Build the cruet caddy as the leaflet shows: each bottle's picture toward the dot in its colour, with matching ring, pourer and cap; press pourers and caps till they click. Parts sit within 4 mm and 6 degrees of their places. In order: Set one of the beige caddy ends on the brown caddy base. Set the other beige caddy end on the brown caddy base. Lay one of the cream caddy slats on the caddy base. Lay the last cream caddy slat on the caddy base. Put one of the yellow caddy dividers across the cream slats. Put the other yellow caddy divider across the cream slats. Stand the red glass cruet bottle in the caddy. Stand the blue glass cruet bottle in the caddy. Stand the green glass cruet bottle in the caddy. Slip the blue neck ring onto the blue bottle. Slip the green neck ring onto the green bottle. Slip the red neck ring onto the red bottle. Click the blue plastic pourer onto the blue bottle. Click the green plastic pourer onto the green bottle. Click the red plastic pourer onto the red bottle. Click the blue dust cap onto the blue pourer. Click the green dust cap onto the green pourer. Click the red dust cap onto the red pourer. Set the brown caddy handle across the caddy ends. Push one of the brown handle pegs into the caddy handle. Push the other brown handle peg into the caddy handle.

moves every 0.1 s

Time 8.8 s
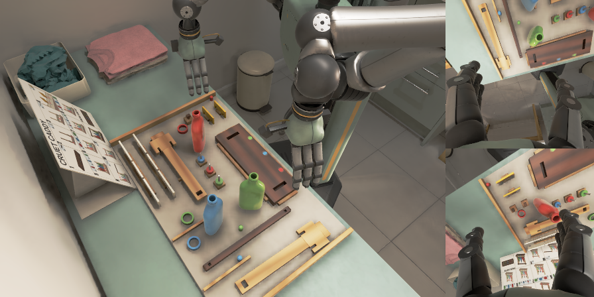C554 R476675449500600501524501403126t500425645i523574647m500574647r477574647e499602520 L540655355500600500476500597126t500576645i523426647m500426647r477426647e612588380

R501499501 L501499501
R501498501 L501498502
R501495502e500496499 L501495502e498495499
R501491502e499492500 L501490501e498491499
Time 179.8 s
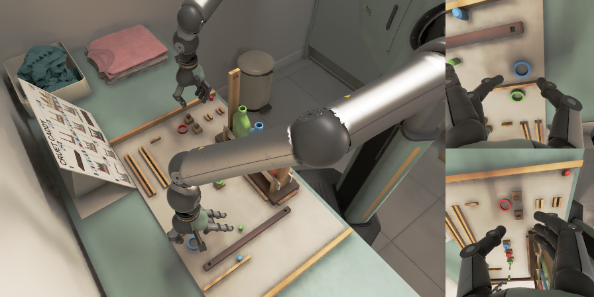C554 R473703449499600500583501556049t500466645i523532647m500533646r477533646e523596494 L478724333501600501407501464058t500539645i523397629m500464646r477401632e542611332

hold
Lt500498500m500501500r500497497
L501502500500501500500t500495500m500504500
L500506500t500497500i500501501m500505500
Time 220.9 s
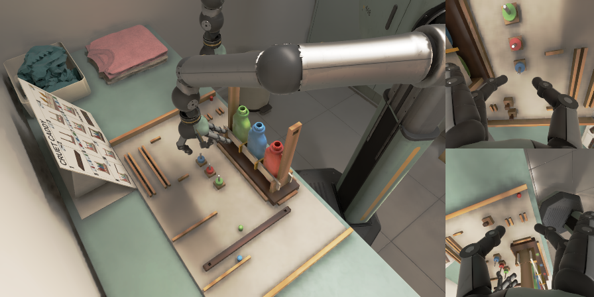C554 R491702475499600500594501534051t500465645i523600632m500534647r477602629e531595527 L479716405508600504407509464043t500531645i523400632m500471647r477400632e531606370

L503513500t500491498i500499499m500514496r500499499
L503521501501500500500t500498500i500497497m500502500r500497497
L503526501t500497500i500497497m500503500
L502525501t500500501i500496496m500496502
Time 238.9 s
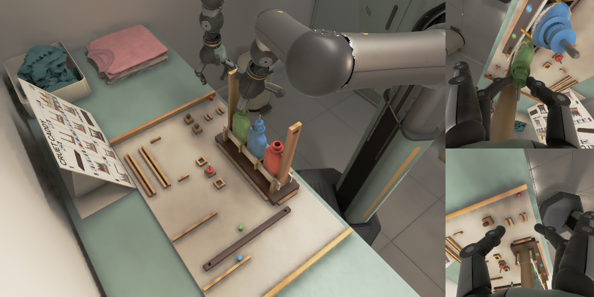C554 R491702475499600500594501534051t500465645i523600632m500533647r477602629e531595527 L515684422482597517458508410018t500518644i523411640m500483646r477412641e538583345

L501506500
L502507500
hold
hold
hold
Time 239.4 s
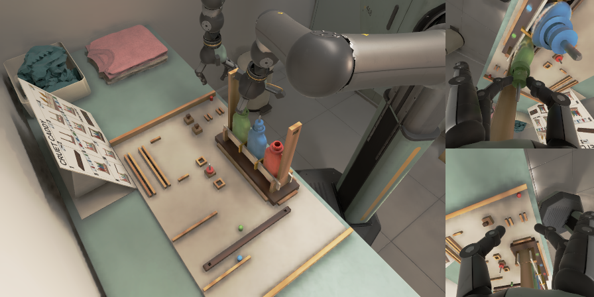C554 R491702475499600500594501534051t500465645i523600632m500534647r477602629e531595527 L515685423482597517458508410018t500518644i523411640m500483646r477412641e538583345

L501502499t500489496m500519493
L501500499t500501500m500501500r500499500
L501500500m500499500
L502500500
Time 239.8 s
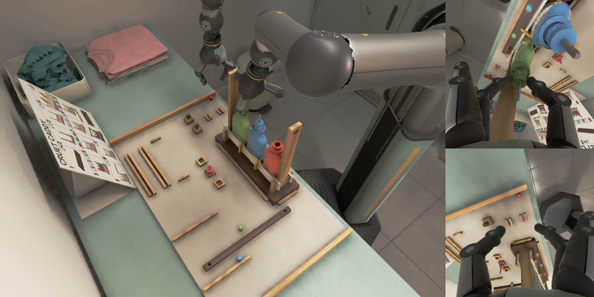C554 R491702475499600500594501534051t500465645i523600632m500534647r477602629e531595527 L515685422482597517458508410021t500520644i523411640m500481647r477413641e538583345

Lt500500499
L502499500t500501500m500500499r500501501
L501495500t500505500i500499499m500496500r500501501
L501490499t500508501i500493495m500493500r500493495
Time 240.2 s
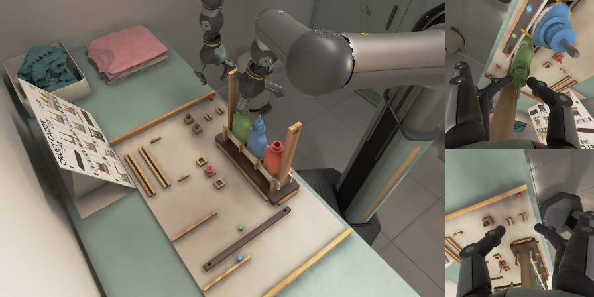C554 R491702475499600500594501534051t500465645i523600632m500534647r477602629e531595527 L515683423482597517458508410026t500522644i523412641m500478646r477412641e538583345

L501481499t500508500i500491493
L500473498t500503500i500492494m500498500r500488491e506482497
L499465495t500503500m500497500e509477495
L498460491t500504500i500496497m500496500e512477490
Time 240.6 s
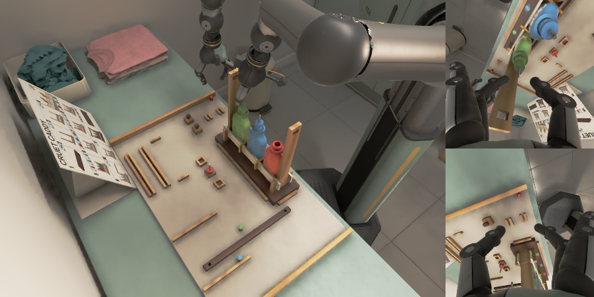C554 R491702475499600500594501534051t500465645i523600632m500534647r477602629e531595527 L514671421482597518457509410037t500528644i523406637m500473647r477402633e541575343

L493463482500499499500i500496497e515481483
L485469473500498499500i500496497r500496496
L477478463500497498500i500496496
L471488457501495496500i500496496r500496496
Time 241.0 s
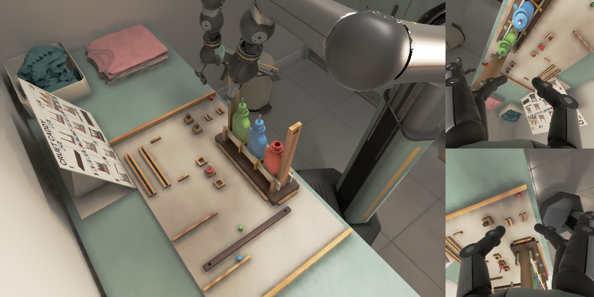C554 R491702475499600500594501534051t500465645i523600632m500534647r477602629e531595527 L506659408484597518461510409043t500531644i523403634m500470647r477401632e548569333

L469500459501493494500r500497498
L470512465501491493500i500498498
L476526476501488492500i500497498r500497497
L483537486501485491500e486521510
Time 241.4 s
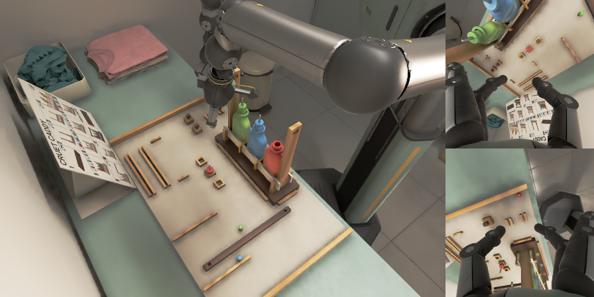C554 R491702475499600500594501534051t500465645i523600632m500534647r477602629e531595527 L494667395493598518477516404043t500531644i523404635m500470647r477398630e548575329

L489548494501483489500e481527517
L492556500500482488500i500496497e478536521
L494559502500482488500i500496496e478539526
L495559502499482488500i500496496
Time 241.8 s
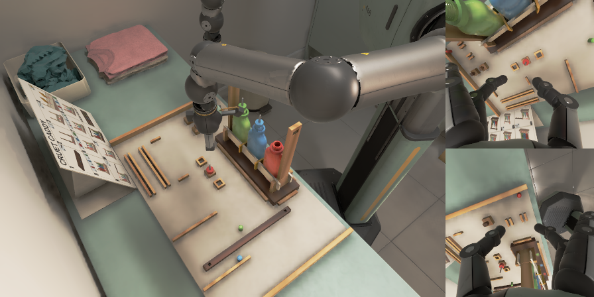C554 R491702475499600500594501534051t500465645i523600632m500534647r477602629e531595527 L490692394508598518507517402043t500531644i523400632m500470647r477397629e540589337

L496557502498482489500
L497554503498483489500
L497545502498486491500
L499534501498489493500i500499499
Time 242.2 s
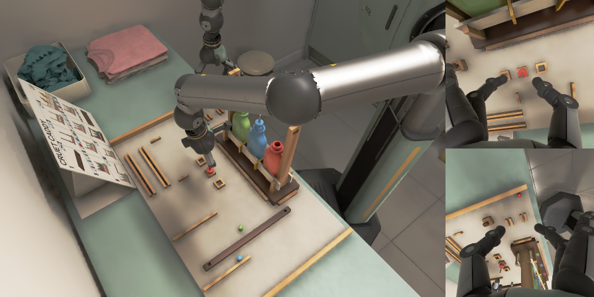C554 R491702475499600500594501534051t500465645i523600632m500534647r477602629e531595527 L489714394520596518532511406043t500531644i523398629m500470647r477397629e534606351

L500522501499493496500
L501511501499496498500
hold
L502500499
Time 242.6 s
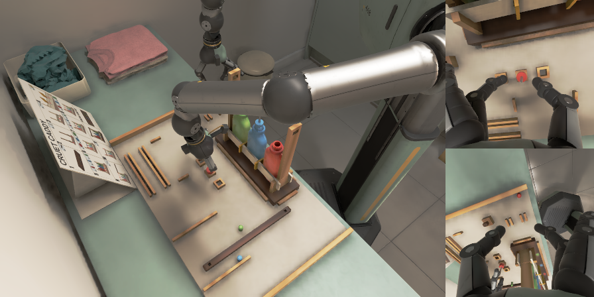C554 R491702475499600500594501534051t500465645i523600632m500534647r477602629e531595527 L489719395522596518538508408043t500531644i523397629m500470647r477397629e533612356

hold
hold
L501503499500500501500t500499500m500502500
L500508499t500496500m500505500
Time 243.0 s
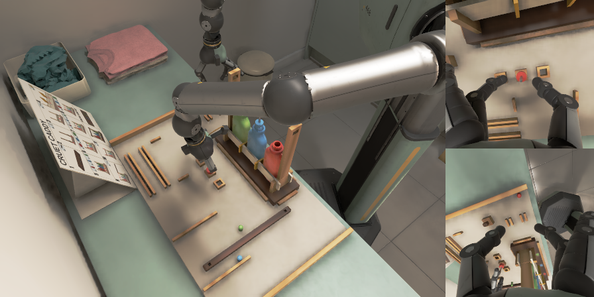C554 R491702475499600500594501534051t500465645i523600632m500534647r477602629e531595527 L488720394521596518538509408042t500531644i523397629m500471647r477397629e533612356

L500515498500500501500
L499520498500500502500t500500501m500501500
L499521498t500494499i500502502m500510497r500502502
L500519499t500499500i500500501m500501500r500500501
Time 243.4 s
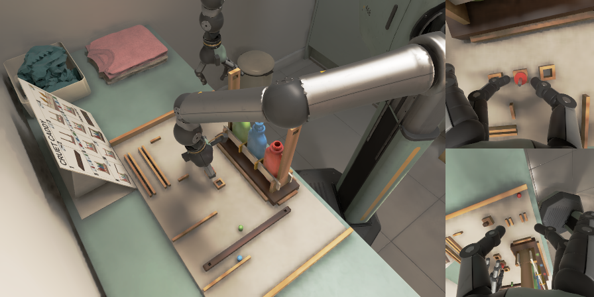C554 R491702475499600500594501534051t500465645i523600632m500534647r477602629e531595527 L487729393520596518537509408031t500527645i523398629m500478645r477398630e534618359

L501512499t500496500m500503500
L502506500t500494500m500504501
Lt500491501m500508501
Lt500489500i500499499m500509500r500499499
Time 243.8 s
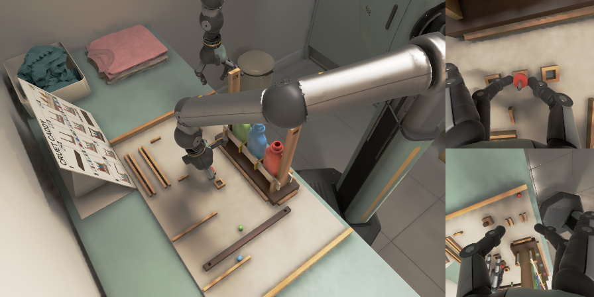C554 R491702475499600500594501534051t500465645i523600632m500533647r477602629e531595527 L487732393520597517537509408022t500522645i523399631m500482647r477399631e534620361

L502499499t500497499i500499499m500505498r500499499
Lt500496497i500501500m500507496r500501500
Lt500491497i500502501m500514495r500502502
Lt500489497i500502501m500514496r500502502
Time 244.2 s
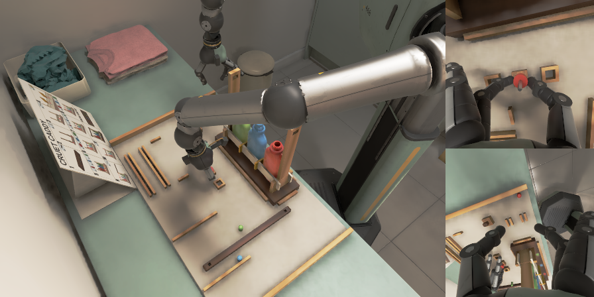C554 R491702475499600500594501534051t500465645i523600632m500534647r477602629e531595527 L487732393520597517537509408020t500521645i523403634m500483646r477402633e534620361

L502499500i500501501m500514496r500502501
L502498500t500488496i500501501m500516494r500504503
L502495500t500488496i500502502m500518493r500505504
L502491499i500504503r500507505
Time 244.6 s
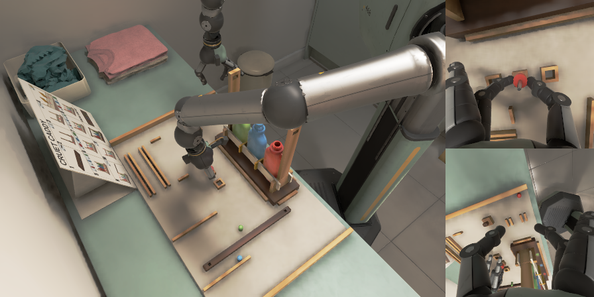C554 R491702475499600500594501534051t500465645i523600632m500534647r477602629e531595527 L487731394520597517537509408019t500520645i523406637m500483647r477405636e534620360

L501485499i500504503
L501481499e499486496
L502483499i500502501r500504503
L502487499r500505503
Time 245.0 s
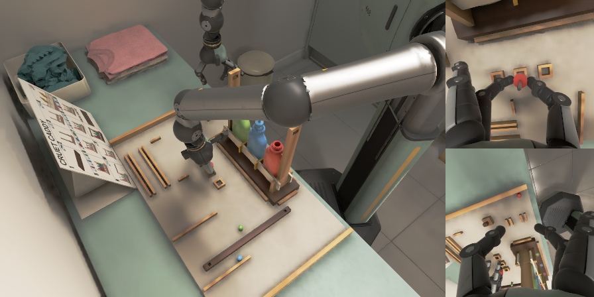C554 R491702475499600500594501534051t500465645i523600632m500534647r477602629e531595527 L487725393519597518537509408019t500520645i523410640m500483647r477411640e533614357

Lr500503502
Li500503502r500500499
L502499500i500505503r500500499
Lr500501500
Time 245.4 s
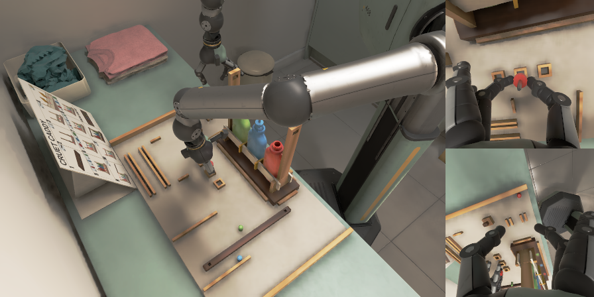C554 R491702475499600500594501534051t500465645i523600632m500533647r477602629e531595527 L487723393520596518537509408019t500520645i523414642m500483647r477415642e533614356

L502498499i500502501r500505503
L502493499i500502501r500506503
L501485499
L502473499500501500500
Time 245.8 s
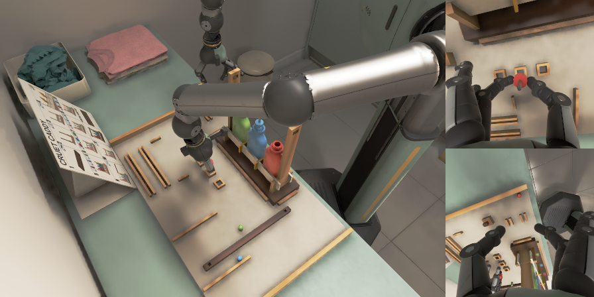C554 R491702475499600500594501534051t500465645i523600632m500534647r477602629e531595527 L487719393520596518537509408019t500520645i523416643m500483647r477421645e533612355

L504464498500502500500i500502501r500502501
L508455497500504501500t500487495m500519492
L515450497500506501500t500488496m500518493
L523448496499509500500t500487495i500501500m500519492e507464481
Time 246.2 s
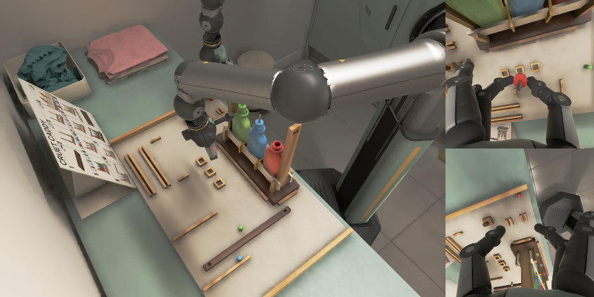C554 R491702475499600500594501534051t500465645i523600632m500534647r477602629e531595527 L492699393519597516530510405019t500520645i523418644m500483647r477422645e535600346

L530449494499512500500t500485494m500523490e510463481
L536453493499514500500t500482493i500502500m500526488e513464480
L541456492499516500500t500480492i500503501m500529486e516461482
L546462491499517499500t500478491i500503501m500532483e517465483
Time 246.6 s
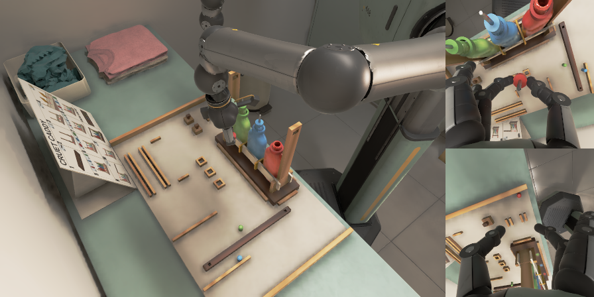C554 R491702475499600500594501534051t500465645i523600632m500534647r477602629e531595527 L507679390521597510508509401018t500519645i523421644m500484647r477422645e542583336

L549468491499519499500t500477490m500535481e518468485
L552477491499521498500e518469489
L552486493500522498500e515478491
L546497496500520497500e508491494
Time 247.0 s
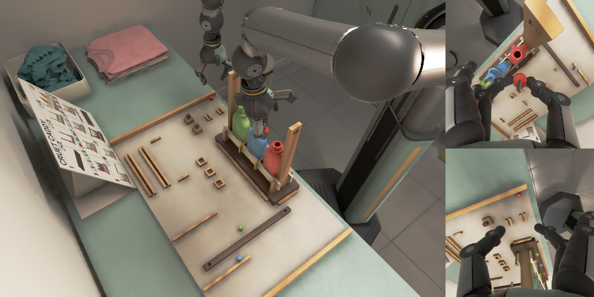C554 R491702475499600500594501534051t500465645i523600632m500534647r477602629e531595527 L529670387523597503477509403018t500519645i523422645m500484646r477422645e550570329

L536507498500517497500e501500499
L523515499500513498500t500479491i500501501m500532483r500501500
L512518500500508499500t500485495i500502501m500523490r500502500
L506514500500504499500t500489496m500518493
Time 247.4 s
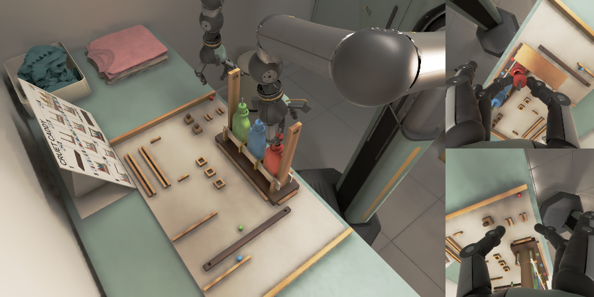C554 R491702475499600500594501534051t500465645i523600632m500534647r477602629e531595527 L538677386526597499462509408018t500520645i523423645m500483647r477424646e550571329

L503508500i500501500
L501504500r500499500
L501501500i500499500
hold
hold
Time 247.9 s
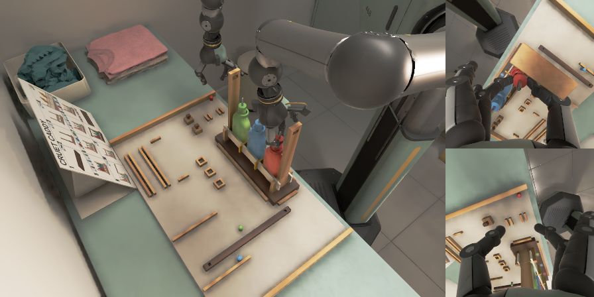C554 R491702475499600500594501534051t500465645i523600632m500534647r477602629e531595527 L538678386526597499461509408019t500520645i523423645m500483647r477423645e549573329

hold
L501500501
L501501502
L502502503
L502502504500500499500
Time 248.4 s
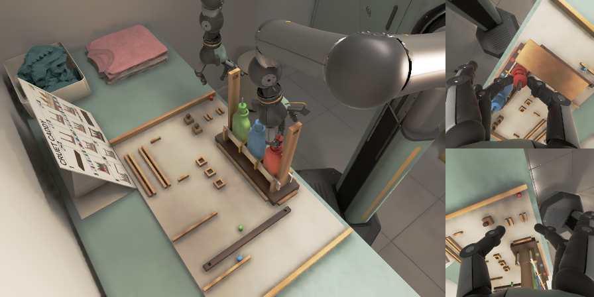C554 R491702475499600500594501534051t500465645i523600632m500534647r477602629e531595527 L538679387526597499461509408019t500520645i523423645m500483647r477423645e548573330

L501501504
L501501503
L501503502
L502504501
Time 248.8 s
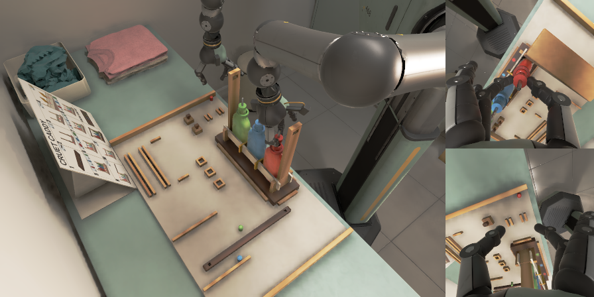C554 R491702475499600500594501534051t500465645i523600632m500534647r477602629e531595527 L538680388527596499461510408019t500520645i523423645m500483647r477423645e547574331

L502504500
L501504500
L501505500
L501505500
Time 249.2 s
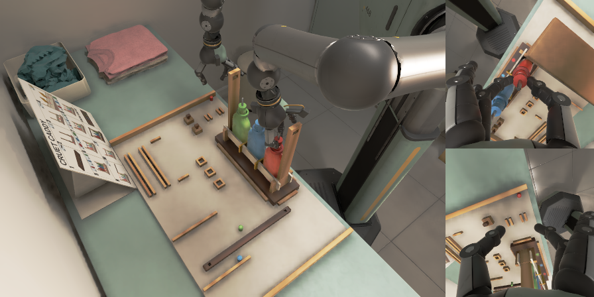C554 R491702475499600500594501534051t500465645i523600632m500534647r477602629e531595527 L538683388527596499461510408019t500520645i523423645m500483647r477423645e547576331

L501504500
L501504500
L501504500
L501504500
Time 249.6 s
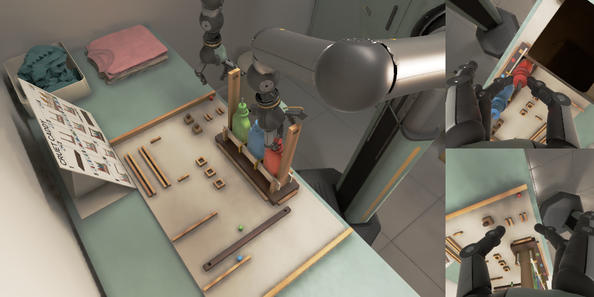C554 R491702475499600500594501534051t500465645i523600632m500534647r477602629e531595527 L538684388527596499461510408019t500520645i523423645m500483647r477423645e546577331

L502505500t500486495m500521491r500499500
L502507500t500484494m500525489
Lt500482493m500528487
Lt500480492m500531485
Lt500478490m500533482
Lt500477490m500535482
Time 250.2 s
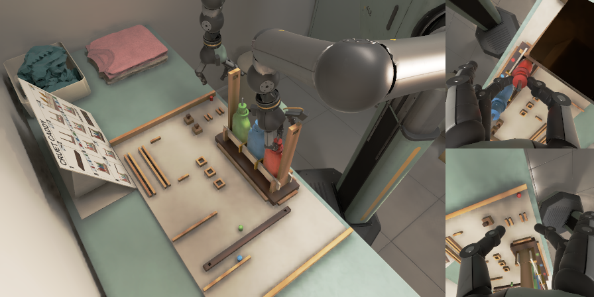C554 R491702475499600500594501534051t500465645i523600632m500534647r477602629e531595527 L538685388527596499461509408018t500519644i523423645m500484646r477422645e546577332

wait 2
L502502500t500488496m500519493
L502499499t500500499m500501500
L502499499t500501500m500500499
Lm500500499
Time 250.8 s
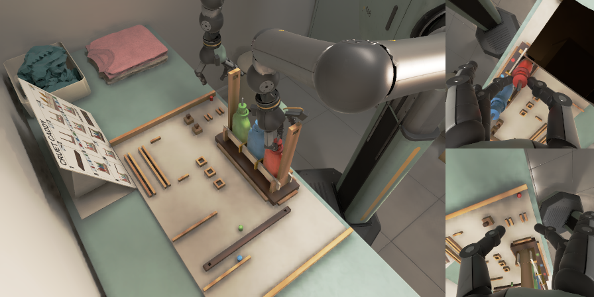C554 R491702475499600500594501534051t500465645i523600632m500534647r477602629e531595527 L538685388527596499461510408022t500521644i523423645m500482646r477422645e546577331

Lt500500499m500500499
L502498500t500501500m500499500
L501495500t500505500i500498499m500496500r500498499
L501490500t500508500i500487493m500492500r500487493
L501482500i500484491r500483490e504487500
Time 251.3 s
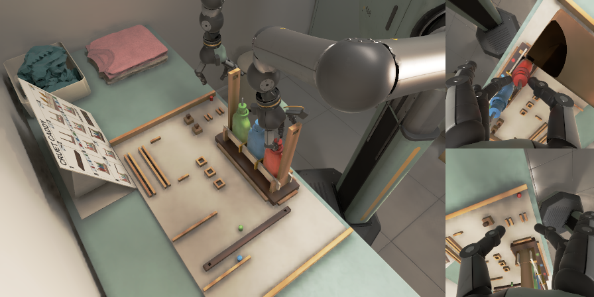C554 R491702475499600500594501534051t500465645i523600632m500534647r477602629e531595527 L538683388527596499461510408027t500524644i523422645m500479646r477421645e547576331

L500475499t500502500i500484490m500498500r500483489
L499470498t500498500i500487491r500489492
L497468495i500490492r500492493
L490475489501501501500r500495495
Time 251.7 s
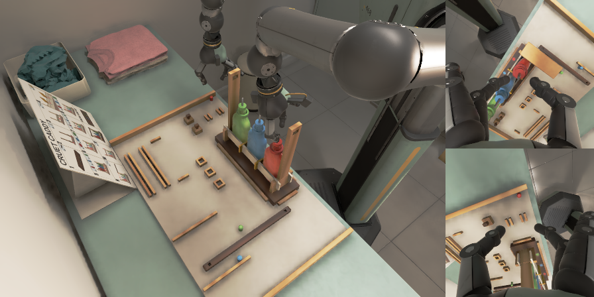C554 R491702475499600500594501534051t500465645i523600632m500533647r477602629e531595527 L537672388527596499461510408034t500527644i523402633m500475646r477402633e551569329

L481486482501502501500r500496497
L473499475502503502500
L467510470503504503500i500498498e502505495
L466520467503504503500t500500501e500509495
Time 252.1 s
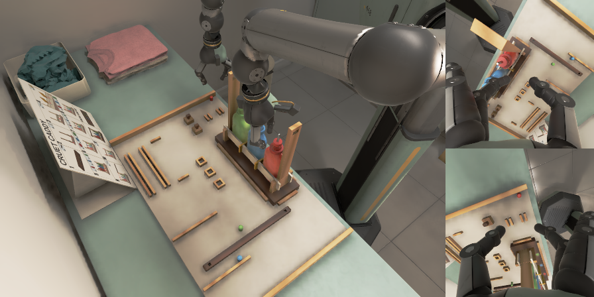C554 R491702475499600500594501534051t500465645i523600632m500534647r477602629e531595527 L527668379524597501458512410032t500526644i523402633m500476646r477397629e554568325

L469526467503505504500e498514494
L475533468503506505500i500497498e498521490
L481537469504507506500e501530484
L488540468505507506500i500496497e507537476
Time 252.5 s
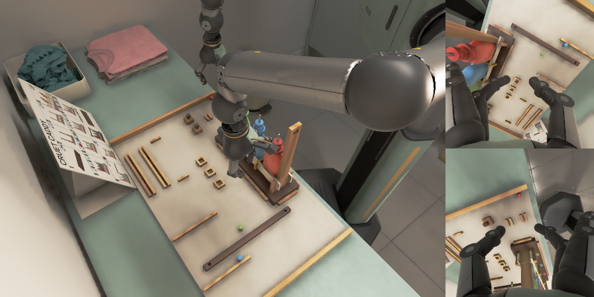C554 R491702475499600500594501534051t500465645i523600632m500534647r477602629e531595527 L513683363517598505449514415032t500526645i523402633m500476646r477398629e554577320

L494540466505507507500i500496496e513538473
L499539462505508507500e519537472
L502538459505509508500i500497497e523531474
L504537459505509508500i500498498e526530475
